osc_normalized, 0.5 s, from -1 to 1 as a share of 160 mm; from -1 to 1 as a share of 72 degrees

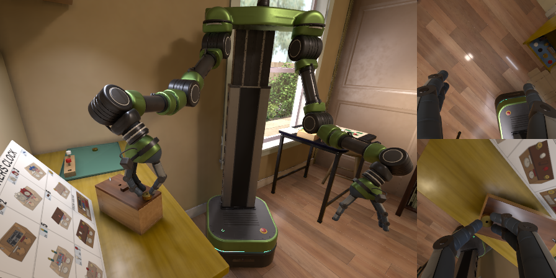R 701 -426 943, 0 -1 -100, -12 -99 1, 13, tips 0 -16 145, 12 15 146, -12 15 147. L 613 282 767, 22 -6 -97, -25 -97 0, 126, tips 0 75 145, 12 -74 147, -12 -74 147. Base. Camera 1159 -273 1258, -94 2 -34, 1 100 3

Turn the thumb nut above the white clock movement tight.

[0.002, -0.003, -0.034, 0.004, 0.003, -0.642, 0.80, 0.000, 0.000, 0.000, 0.000, 0.000, 0.000, 0.000, 0.000, 0.000, -0.002, 0.001, 0.001, 0.000, 0.000, 0.000, -1.00, 0.000, 0.000, 0.000, 0.000, 0.000, 0.000, 0.000, 0.000, 0.000, 0.000, 0.000, 0.000]
